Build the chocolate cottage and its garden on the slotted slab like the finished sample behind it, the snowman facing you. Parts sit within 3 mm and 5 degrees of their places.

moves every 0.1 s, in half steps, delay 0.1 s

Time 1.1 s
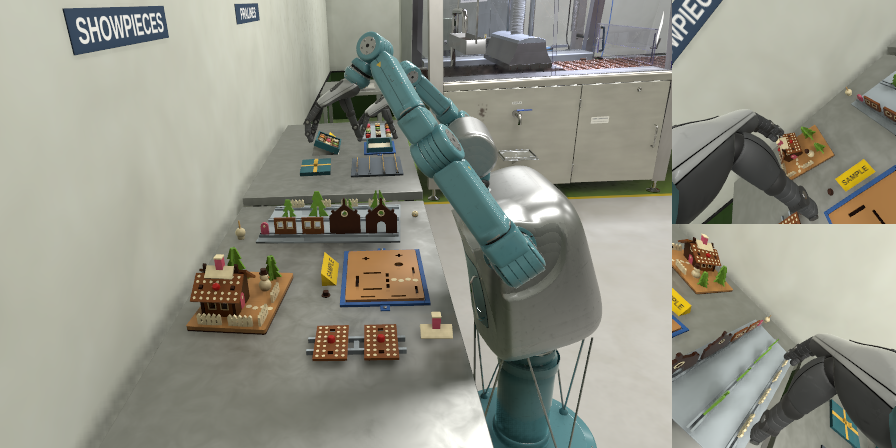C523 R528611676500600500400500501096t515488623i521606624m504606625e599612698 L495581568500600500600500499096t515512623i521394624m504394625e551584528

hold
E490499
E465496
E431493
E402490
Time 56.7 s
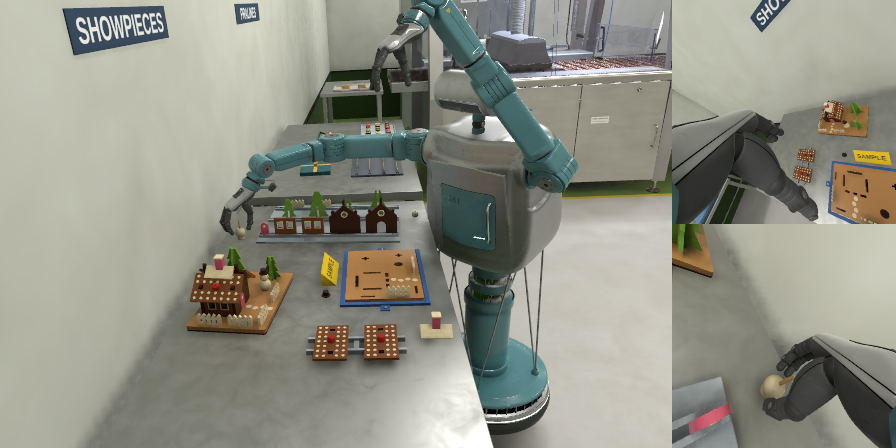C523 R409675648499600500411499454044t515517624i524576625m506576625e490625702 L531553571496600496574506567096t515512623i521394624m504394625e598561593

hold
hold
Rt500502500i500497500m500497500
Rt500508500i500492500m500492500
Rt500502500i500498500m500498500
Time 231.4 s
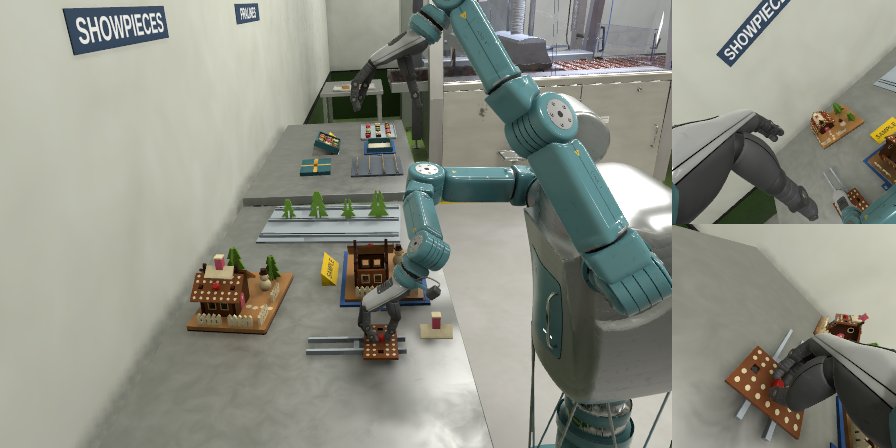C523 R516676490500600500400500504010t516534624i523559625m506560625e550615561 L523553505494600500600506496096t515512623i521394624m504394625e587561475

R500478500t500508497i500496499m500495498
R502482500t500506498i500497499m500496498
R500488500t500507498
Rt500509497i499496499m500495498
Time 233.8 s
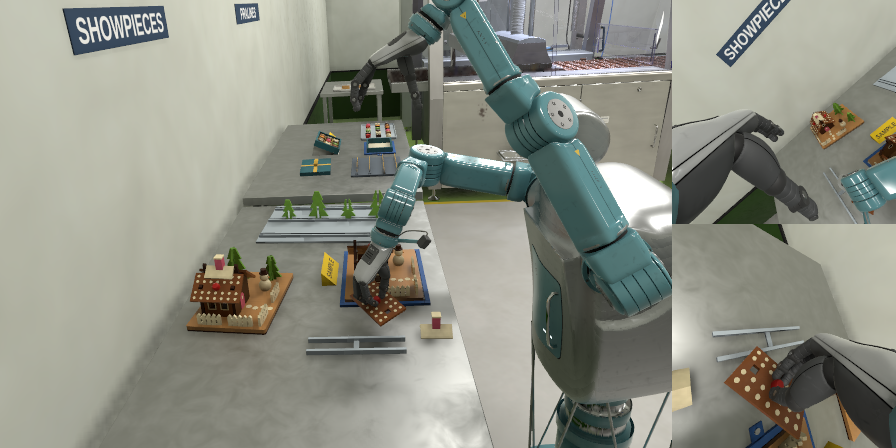C523 R515664512515595526418527450010t515534624i524558625m507560625e553608580 L523553506494600500600506496096t515512623i521394624m504394625e587561475

R498486541512464486500
R498486541514464486500
R498486541514464486500
R498486541512464486500e503492508
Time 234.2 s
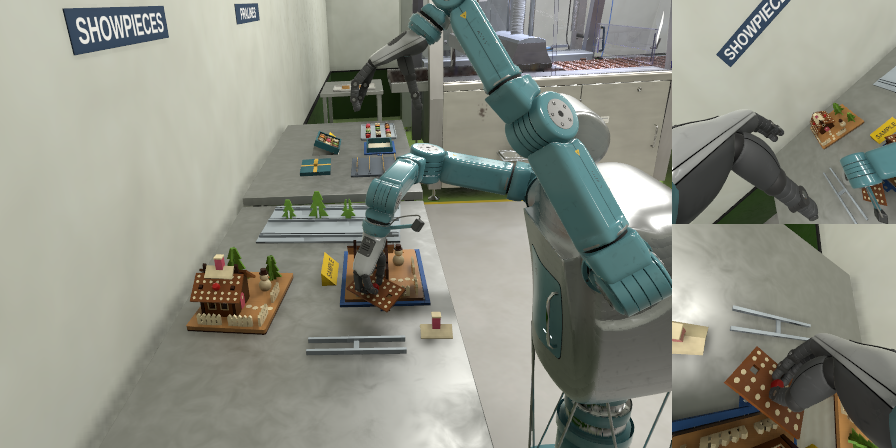C523 R515661522516590540439541432010t515534624i524558625m507560625e554607584 L523553506494600500600506496096t515512623i521394624m504394625e587561475

R499486543512466486500e503490508
R499486543512466488500 Le500500500
R498488541512464488500
R500488540514464488500
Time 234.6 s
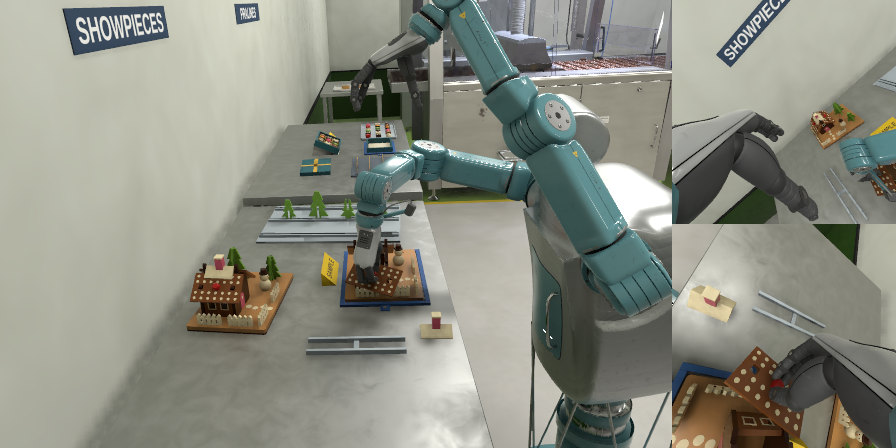C523 R514658530513586550459550424010t515534624i524558625m507560625e554606586 L523553505494600500600506496096t515512623i521394624m504394625e586561474

R500488540514466486500
R500488540512466486500
R500490538510470488500
R501496534509476491500
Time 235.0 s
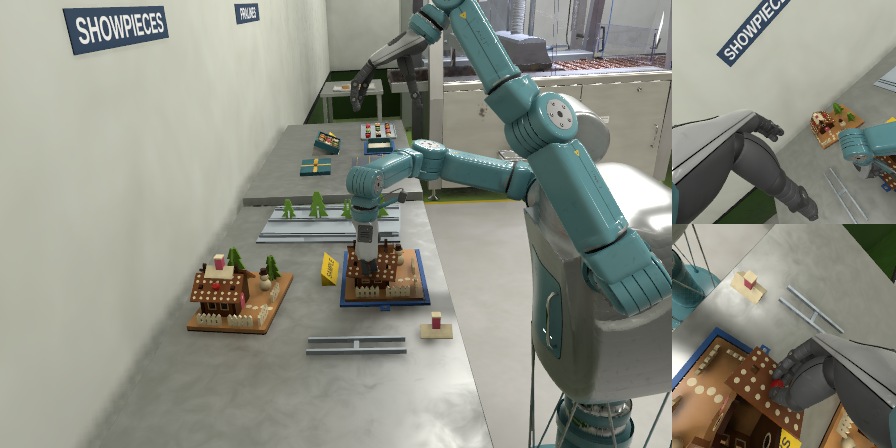C523 R514655539507580560484560422010t515534624i524558625m507560625e554606586 L523553505494600500600506496096t515512623i521394624m504394625e587561475

R500500526507484495500
R501504516506490497500
R499504508
R501504504
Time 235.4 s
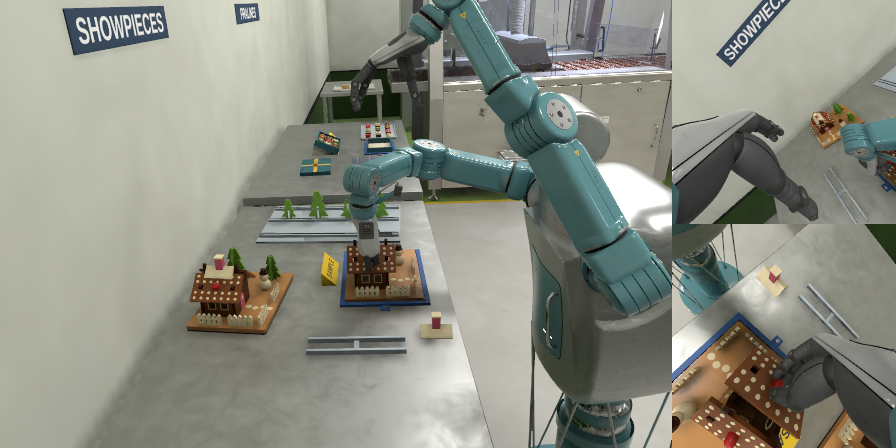C523 R514655545503577564497564424010t515534624i524558625m507560625e555606587 L523553506494600500600506496096t515512623i521394624m504394625e587561475

hold
hold
R500500500
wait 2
R500500500498502500500
R498502502498504498500
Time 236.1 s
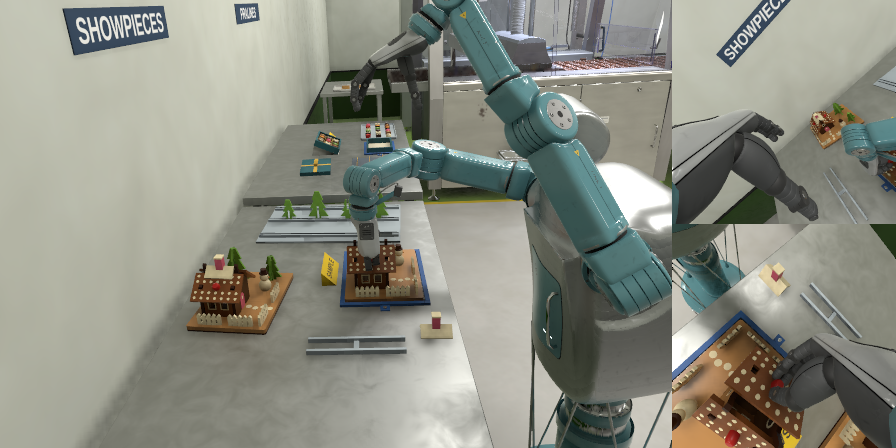C523 R514655546503576565497565424010t515534624i524558625m507560625e555606588 L523553506494600500600506496096t515512623i521394624m504394625e587561475

R499504504
R501504504
R501504504
R501506506
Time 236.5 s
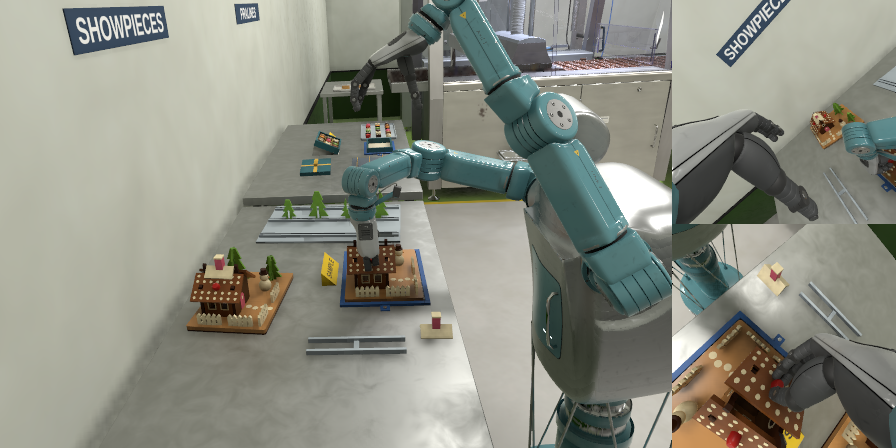C523 R514656546504577564496564423010t515534624i524558625m507560625e555607588 L523553506494600500600506496096t515512623i521394624m504394625e587561475

hold
R501504504
hold
R500500500
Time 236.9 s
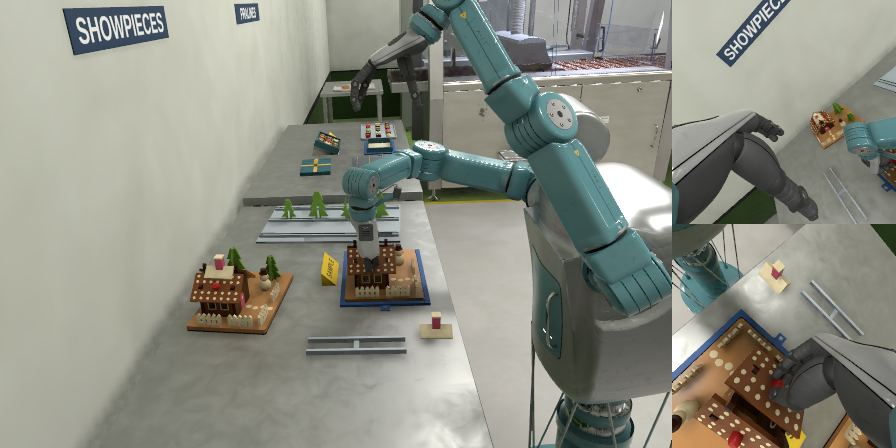C523 R514657547504577564496564423010t515534624i524558625m507560625e555608589 L523553505494600500600506496096t515512623i521394624m504394625e587561475

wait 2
R500502500
hold
R500504502
R500504502t501508498i499497499m499495498
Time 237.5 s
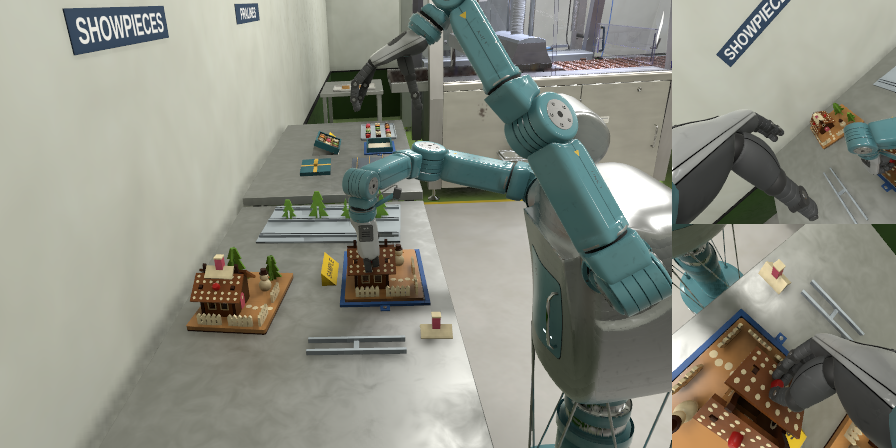C523 R514658547504577564496564423010t515534624i524558625m507560625e555608589 L523553506494600500600506496096t515512623i521394624m504394625e587561475

R500504502t500503499i500499499m500498499
Rt500499500i500501500m500501500
Rt500499500i500501500
Rt500498500i500502500m500502500
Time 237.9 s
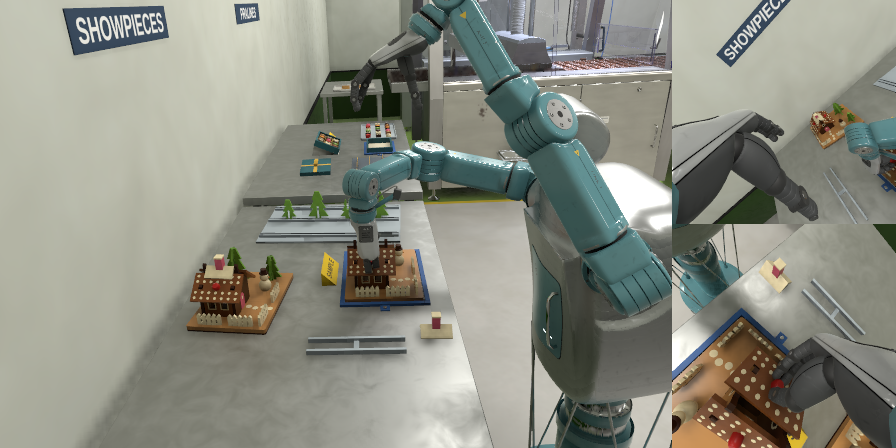C523 R514658548504577564496564423013t515532624i524559625m507561625e555608590 L523553505494600500600506496096t515512623i521394624m504394625e587561475

Rt500498500i500502500m500503500
Rt500495500i500506500m500505500
Rt500496500i500506500
hold
hold
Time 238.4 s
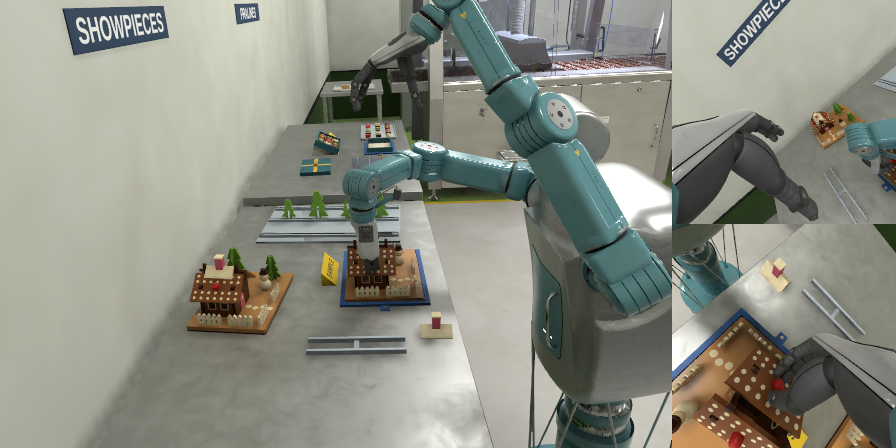C523 R514658548504577564496564423022t515528624i524565625m507566625e555608590 L523553505494600500600506496096t515512623i521394624m504394625e587561475

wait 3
Rt500496502i500506502m500502501
Rt500484503i500518503m500512502
Rt500474502i498529501m499525502
Rt500466498i500531498m498531501
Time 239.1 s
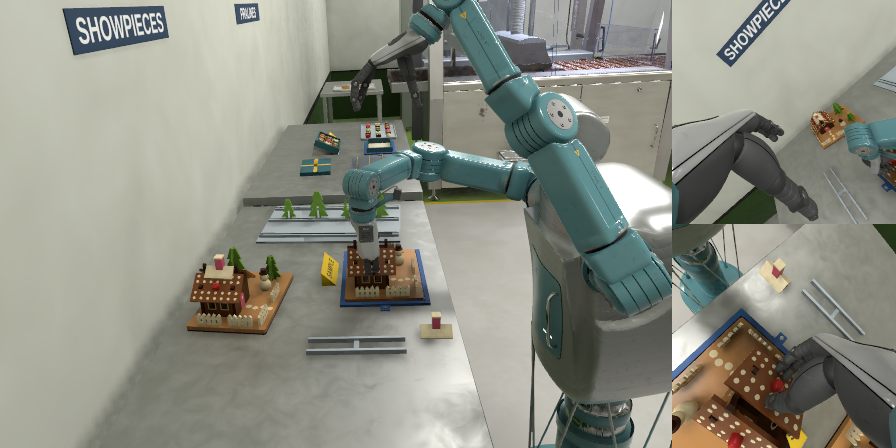C523 R514658547504577564496564423051t515514627i524584628m506577627e555608589 L523553505494600500600506496096t515512623i521394624m504394625e587561475

Rt500474496i498522496m499524500
Ri498511497m498518498
hold
hold
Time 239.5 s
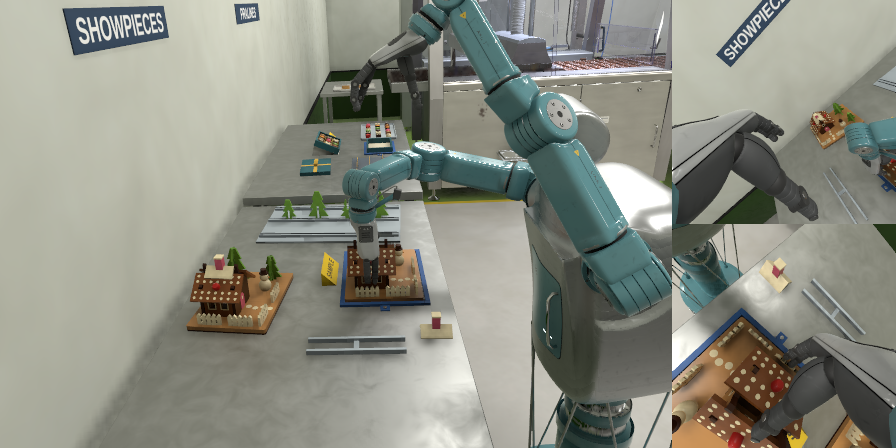C523 R514658548504577564496564423096t515489623i522605624m505603627e555608590 L523553506494600500600506496096t515512623i521394624m504394625e587561475

R500498498m500502499
R499494496
R498484486
R499472478
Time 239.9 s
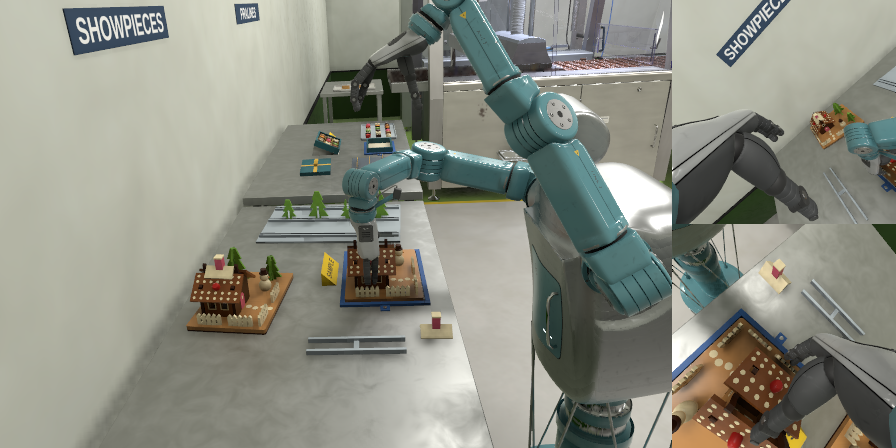C523 R514657547504577564496564423096t515488623i521605624m504606625e555608589 L523553506494600500600506496096t515512623i521394624m504394625e587561475

R498458464e497472468
R497444454
R498436448
R498436448500502502500t500507501i500498501m500497500
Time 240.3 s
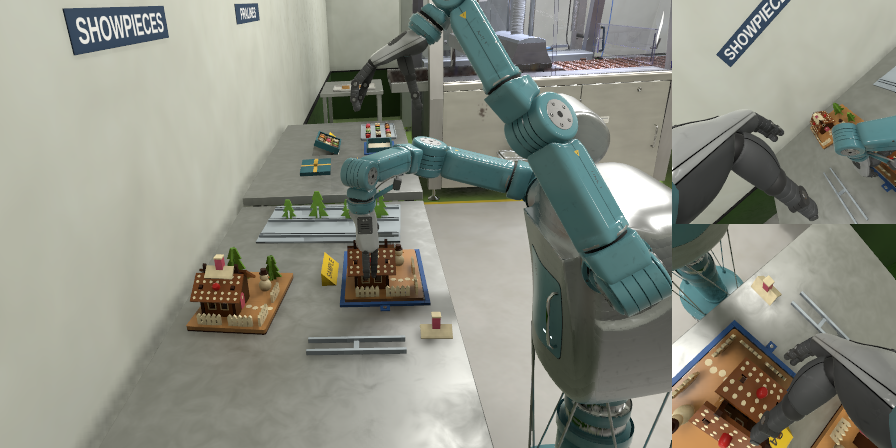C523 R514648539504577564496564423096t515488623i521605624m504606625e554603583 L523553506494600500600506496096t515512623i521394624m504394625e587561475

R498442460498506502500t500513501i500492501m500491500
R498452476498512502500t500515501i500489501m500488500
R499468504496520503500t500513500i500487500m500488500
R500482526497526505500t500513500i500489500m500488500
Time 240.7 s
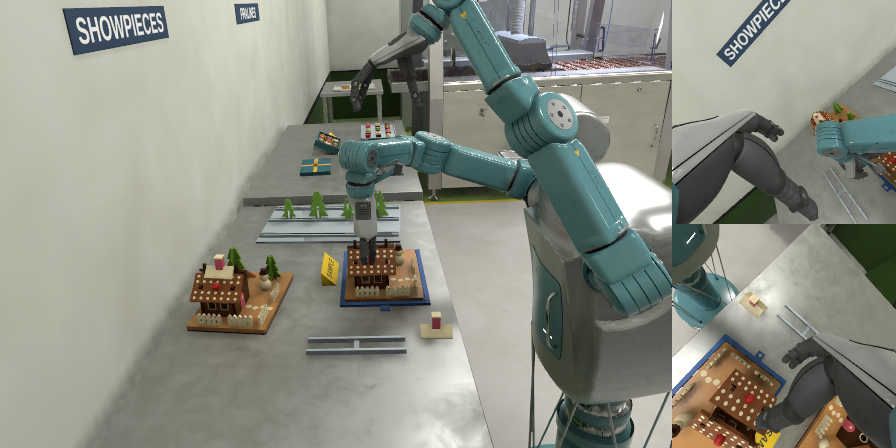C523 R513637532507578563491563423079t515502624i521595626m504596625e554598573 L523553505494600500600506496096t515512623i521394624m504394625e587561475

R501494546495532507500t500514500i500489500m500488500
R503500556493536507500t500515500i500488500m500488500e516494564
R502504561493538507500t500513500i500489500m500488500
R502504562495538507500t500510500i500488500m500488500
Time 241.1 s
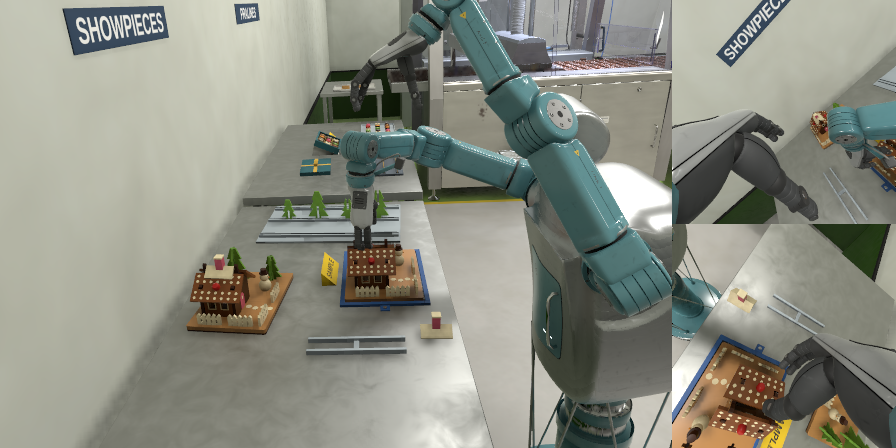C523 R514635541518581556470559425048t515518624i521581626m504582625e556596583 L523553505494600500600506496096t515512623i521394624m504394625e587561475

R502504562495538507500t500508500i500488500m500488500
R504502562495540507500t500509500i500487500m500488500
R504502560493540507500t500502500i500494500m500495500
R504504560493538507500t501504499i500496499
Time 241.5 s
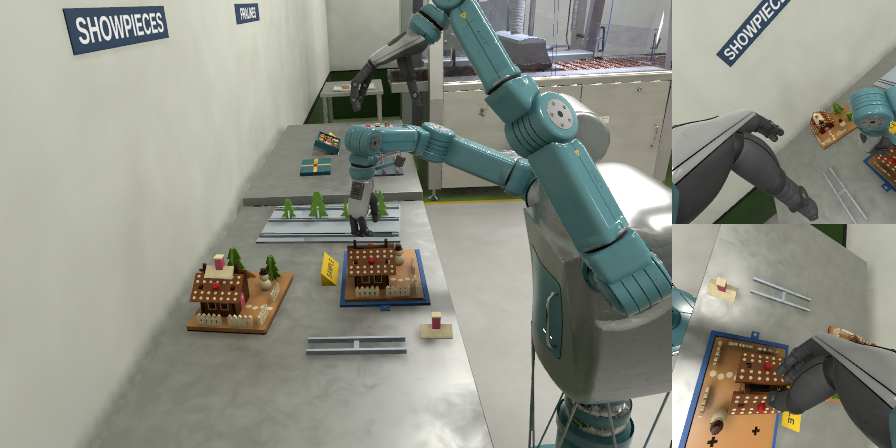C523 R515636554528584547447554435022t515529625i521566626m504567625e561597596 L523553506494600500600506496096t515512623i521394624m504394625e587561475

R502504561495538507500t500501500i500497500m500498500
R502504562495538507500t500500499i500498500m500499500e534502551
R504502562495538507500t500504499i500496499m500497499
R506502562495538509500t500501500i500498500m500498500
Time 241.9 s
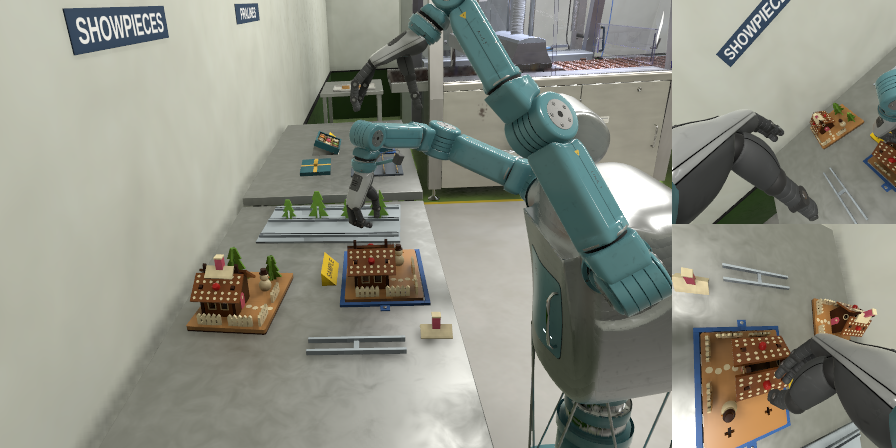C523 R516637566535587534428548450019t515530624i521563625m504565625e568599607 L523553505494600500600506496096t515512623i521394624m504394625e587561475

R504504562495538507500i500498500m500499500
R504504562493538507500t500504499i500496499m500498499
R504504562493538507500t500500501i500501500m500498500
R506502562495538507500t500501500i500499500m500499500
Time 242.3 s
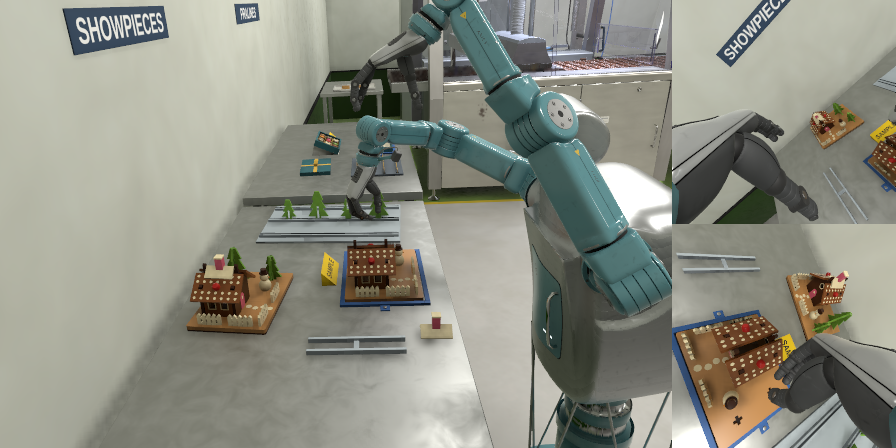C523 R517638579538590520414542470013t515533623i521559625m504563625e575601617 L523553505494600500600506496096t515512623i521394624m504394625e587561475

R506502562495538507500t500505499i500497499m500499500
R504504562495538507500t500501500i500501500m500501500e540506532
R504504562495538509500t500499501m500499501
R506502562497536509500t500497501
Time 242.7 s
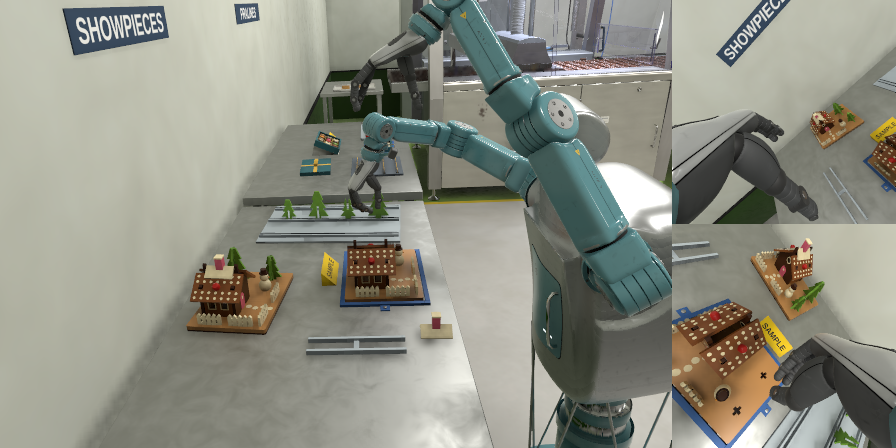C523 R518639591537593506407537494010t515535624i521559624m504562625e583603624 L523553505494600500600506496096t515512623i521394624m504394625e587561475

R507504560499536506500m500499500
R505504560503538506500
R505504560505538507500
R505504560505538507500
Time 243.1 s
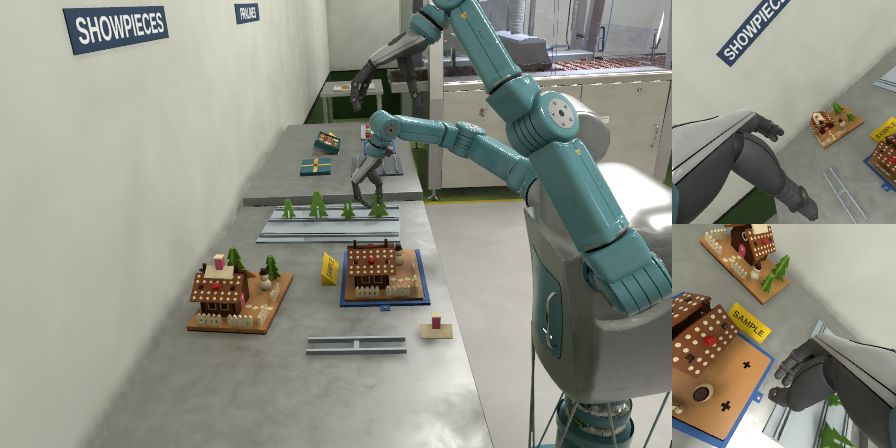C523 R520640605531595496408531522013t515532624i521561625m504561625e592606630 L523553505494600500600506496096t515512623i521394624m504394625e588561475

R505504560507538507500
R505504560507538505500
R507504560507538505500
R507504560507538507500
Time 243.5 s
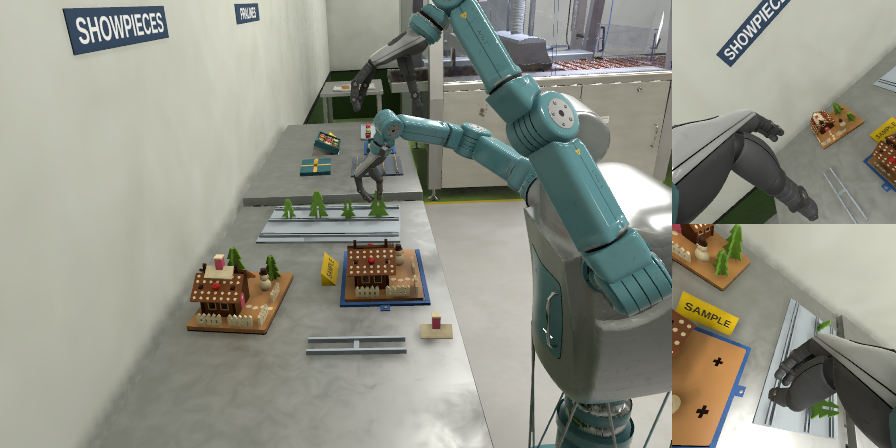C523 R521641616526596493415527545013t515532624i521561625m504561625e595607631 L523553505494600500600506496096t515512623i521394624m504394625e588561475

R505504560509538507500e517500505
R505504558509538505500
R505502558507538505500
R507504558507538507500
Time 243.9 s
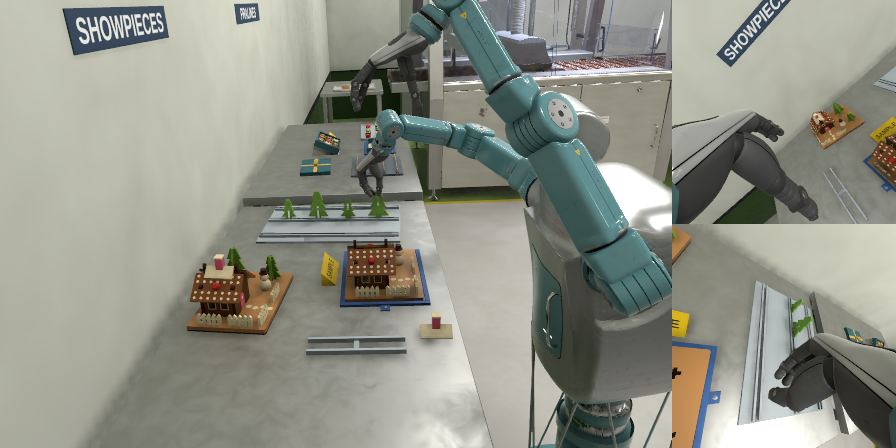C523 R522641628520598492430520568013t515532624i521561625m504561625e598608633 L523553505494600500600506496096t515512623i521394624m504394625e587561475

R507504560507538507500
R505504560507538507500
R505504558507538507500
R505504558509538505500
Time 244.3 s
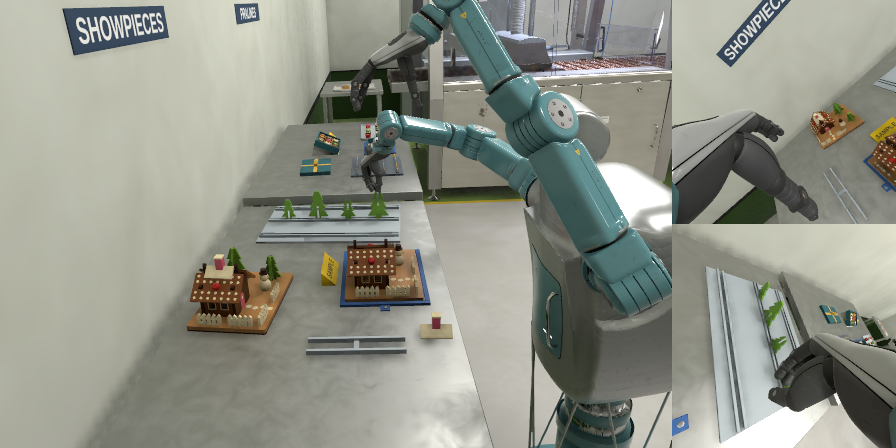C523 R523642640513599492450513586013t515532624i521561625m504561625e600609634 L523553505494600500600506496096t515512623i521394624m504394625e587561475

R507504558509538505500
R505504558507538507500
R505504558507538507500e495496497
R505504558507538507500e491494495
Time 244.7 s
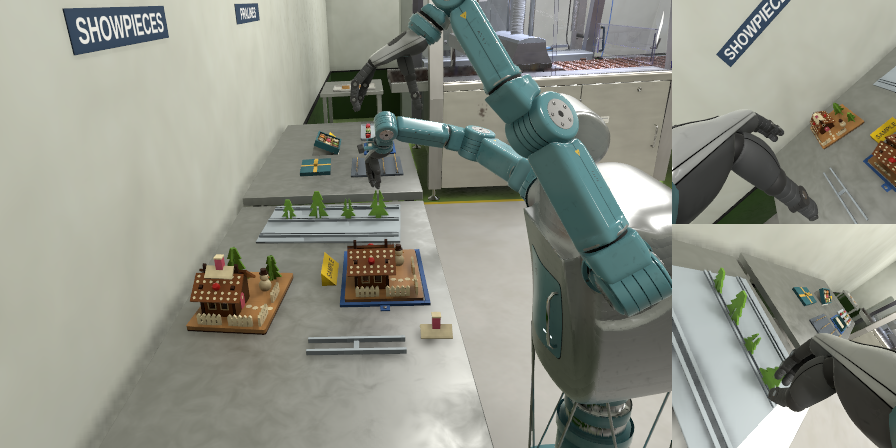C523 R524643653506600494476507597013t515532624i521561625m504562625e599610634 L523553505494600500600506496096t515512623i521394624m504394625e587561475

R507506556507538507500e489496496
R507510554507534505500
R505516546507528503500
R503520534505522503500
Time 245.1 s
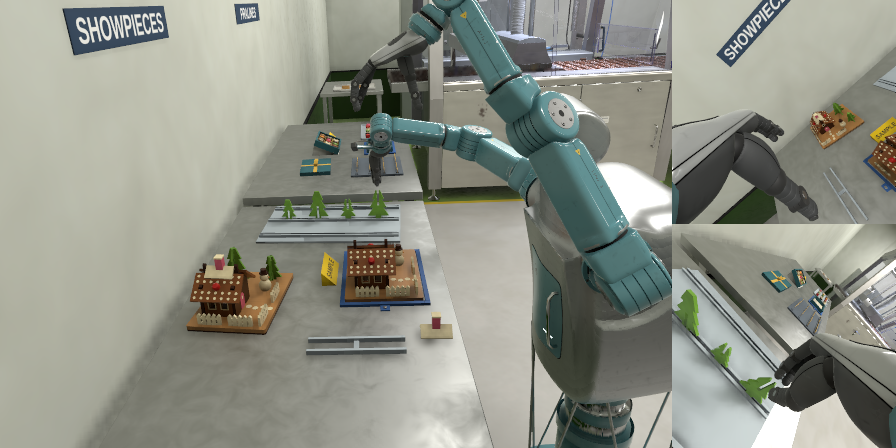C523 R525645664502600498501502600013t515532624i521561625m504562625e597609633 L523553505494600500600506496096t515512623i521394624m504394625e588561475

R501520520505514503500
R500518510502508502500
R499512504
R500508500
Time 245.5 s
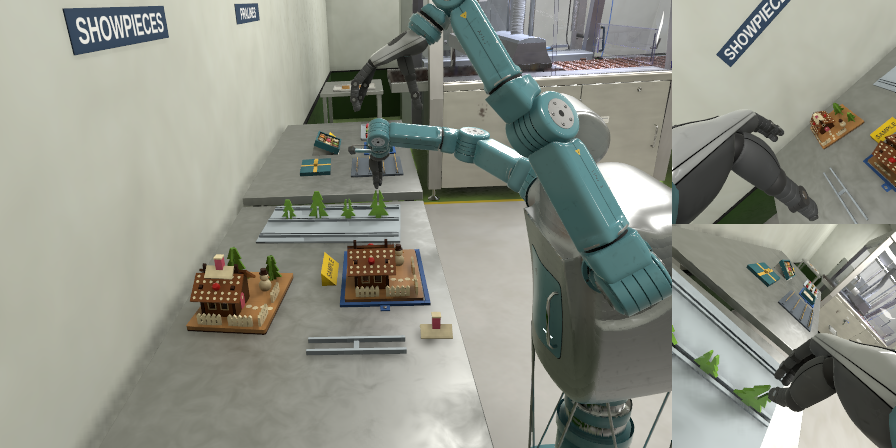C523 R526649668500600500511500599013t515532624i521561625m504562625e595610632 L523553506494600500600506496096t515512623i521394624m504394625e588561475

hold
hold
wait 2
R500502500
R500512500
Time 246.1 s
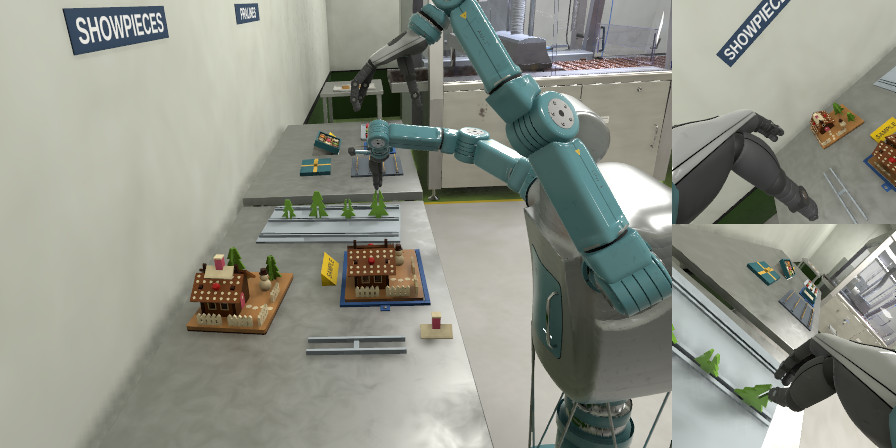C523 R526649668500600500510500599013t515532624i521561625m504562625e595610632 L523553505494600500600506496096t515512623i521394624m504394625e588561475

R502526500
R500542500
R500554500
R500560500
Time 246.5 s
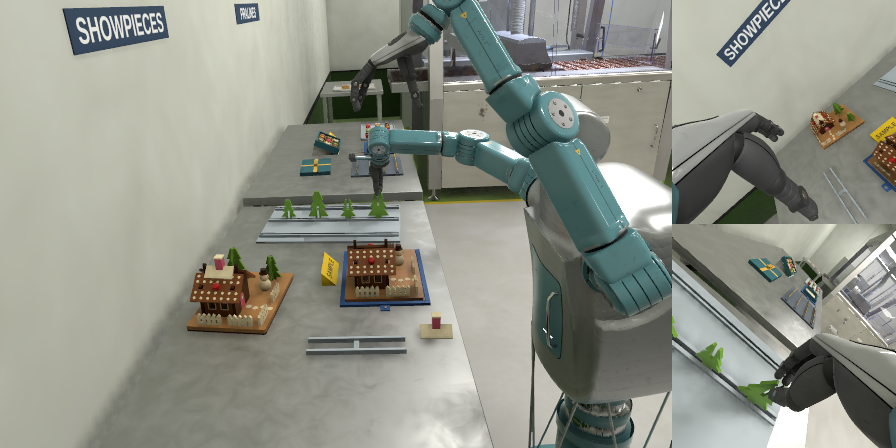C523 R526656668500600500510500599013t515532624i521561625m504562625e596612633 L523553505494600500600506496096t515512623i521394624m504394625e588561475

R500560500
R500550500
R500536500
R500520500
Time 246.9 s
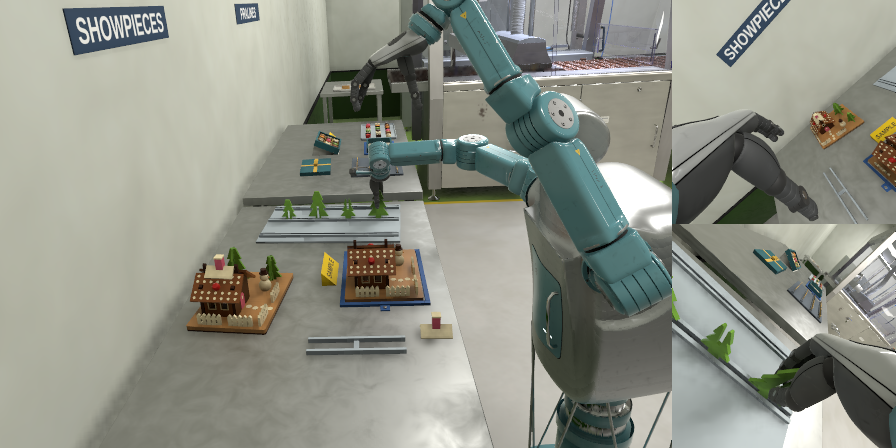C523 R526667668500600500510500599013t515532624i521561625m504562625e596616633 L523553506494600500600506496096t515512623i521394624m504394625e588561475

R500508500
R500502500
hold
Rt500505500i500497500m500495500
hold
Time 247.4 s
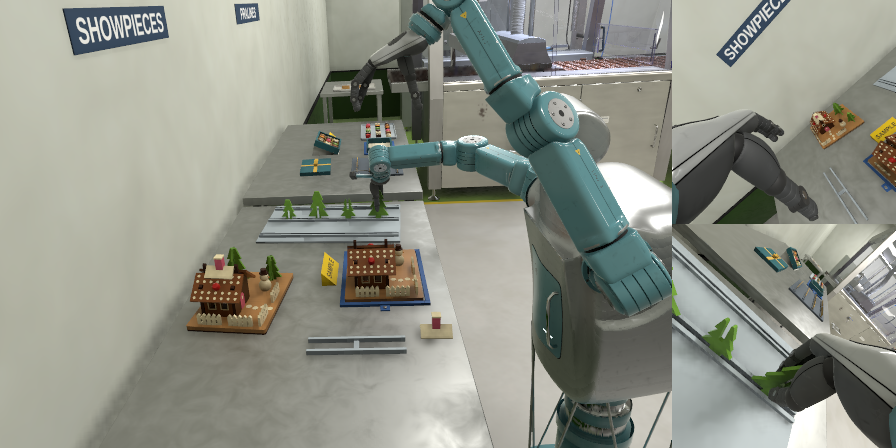C523 R526669668500600500510500599012t515533624i521561625m504561625e596617633 L523553505494600500600506496096t515512623i521394624m504394625e588561475

Rt500505500i500496500m500495500
Rt500505500i500496500m500495500
Ri500496500m500495500
Rt500499500i500496500m500500499
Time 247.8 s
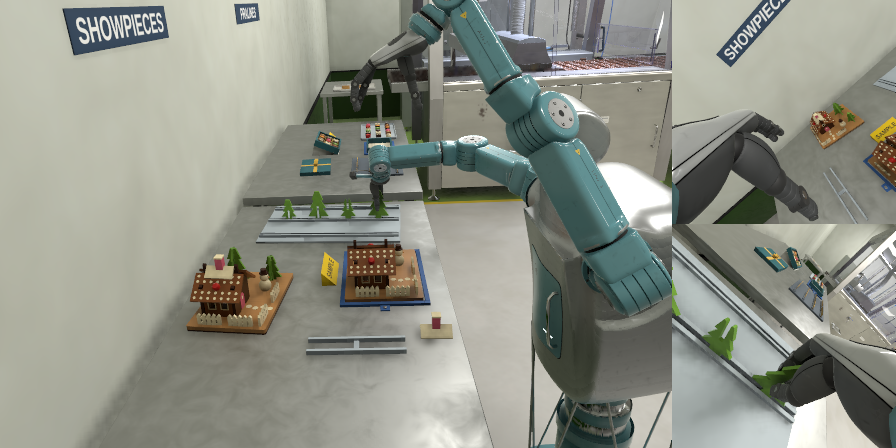C523 R526669668500600500510500599003t515538625i521557625m504556626e596617633 L523553505494600500600506496096t515512623i521394624m504394625e588561475

Rt500504499i500499500m500499499
Rt501509497i500498499m500498499
Rt501513496i500496498m500496499
Ri500495497
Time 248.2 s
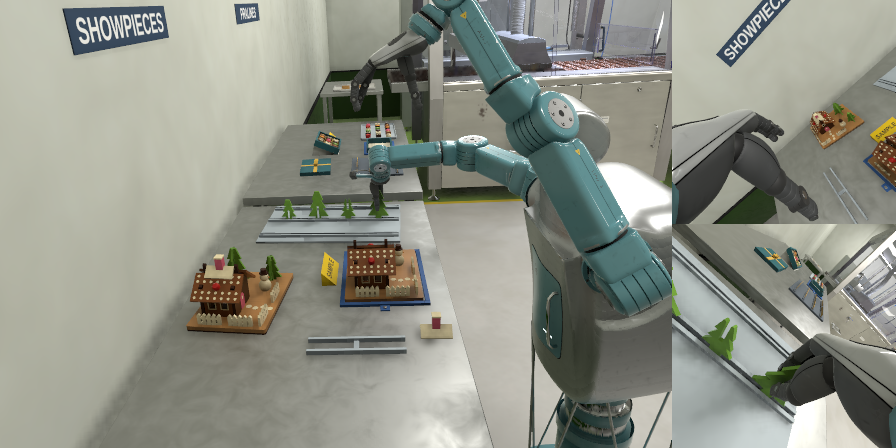C523 R526669668500600500510500599001t515539624i521556625m504555626e596617633 L523553505494600500600506496096t515512623i521394624m504394625e588561475

Ri499493498m500495498
R500498500
R500492500
R500484500
R500476500
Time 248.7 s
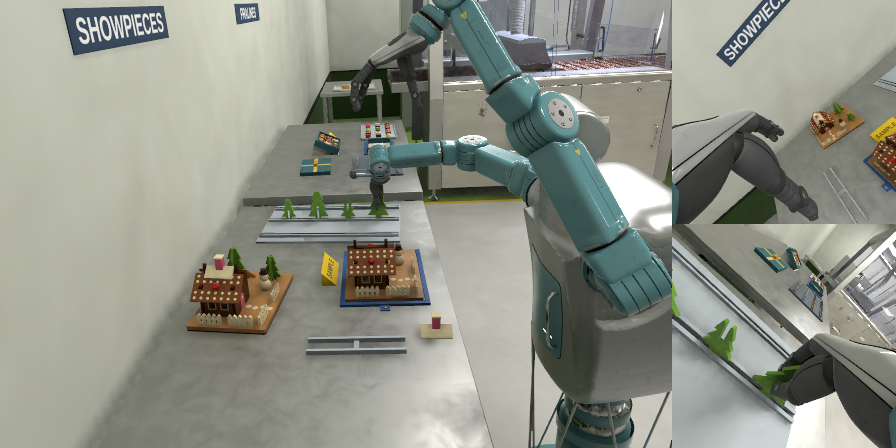C523 R526668668500600500510500599001t515539625i520556626m504555626e596617633 L523553506494600500600506496096t515512623i521394624m504394625e588561475

R500474500
R500478500
R500488500
R500494500
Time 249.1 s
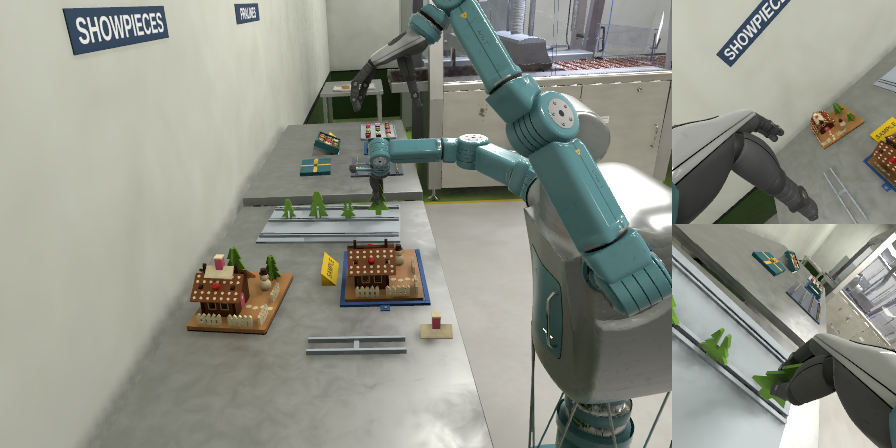C523 R526663668500600500510500599001t515539625i520556626m504555625e596616633 L523553505494600500600506496096t515512623i521394624m504394625e588561475

Re500492500
hold
hold
hold
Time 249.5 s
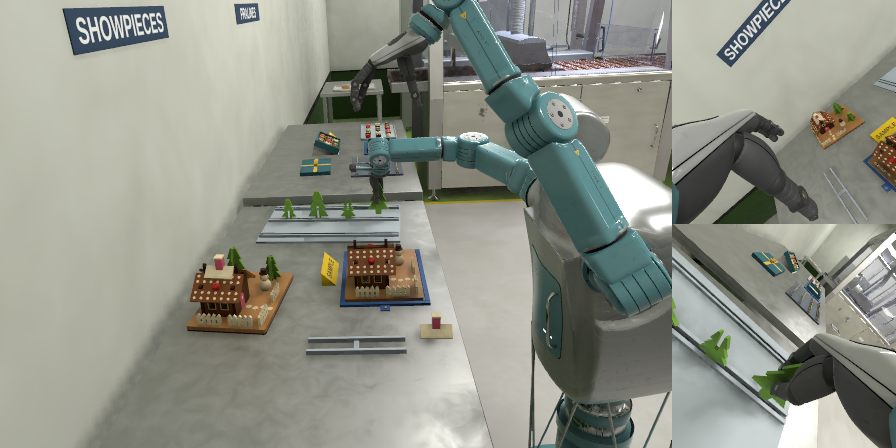C523 R526663668500600500510500599001t515539625i520556626m504555625e596614633 L523553505494600500600506496096t515512623i521394624m504394625e587561475

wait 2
R500500498
R499500496500498500500
R498498488500492498500
R497496478500486498500
R492496465498478498500
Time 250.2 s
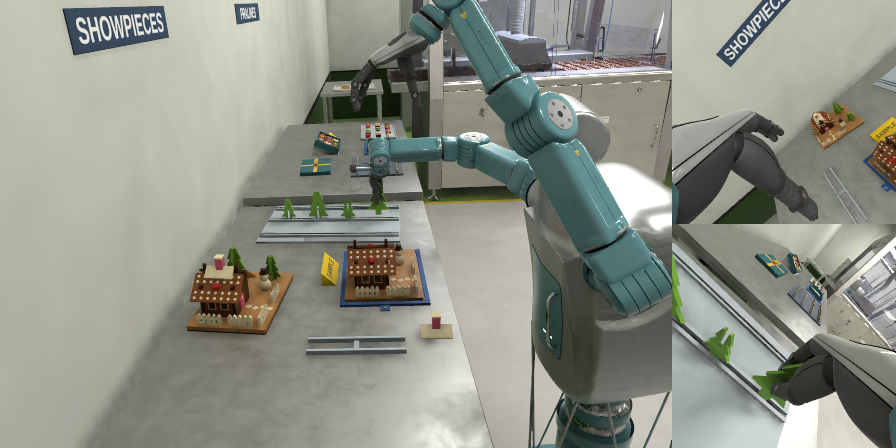C523 R525663666501600500507500600001t515539625i520556626m504555625e597615633 L523553506494600500600506496096t515512623i521394624m504394625e587561475

R488498453496470499500
R487500445495464497500
R487500441493462497500
R486500439493460497500
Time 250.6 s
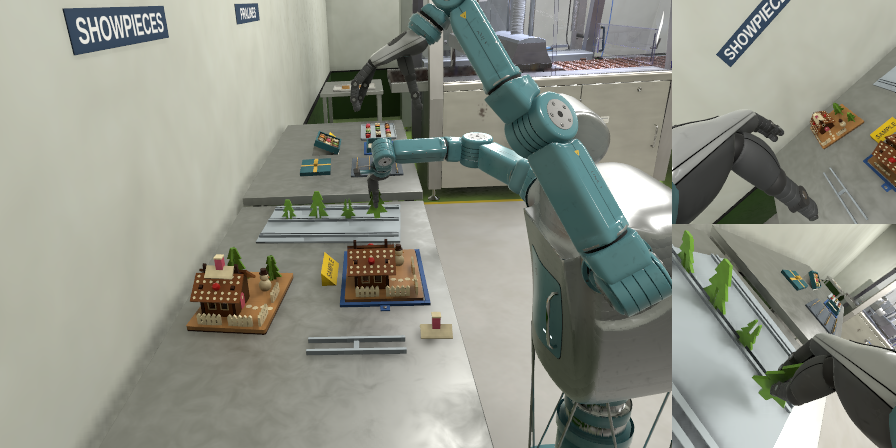C523 R523662656503600498485503599001t515539625i520556626m504555625e599615634 L523553506494600500600506496096t515512623i521394624m504394625e587561475

R486502439493460495500
R486502439495460495500
R486502439495462497500t500510496i500493497
R486502439493462497500e502494500
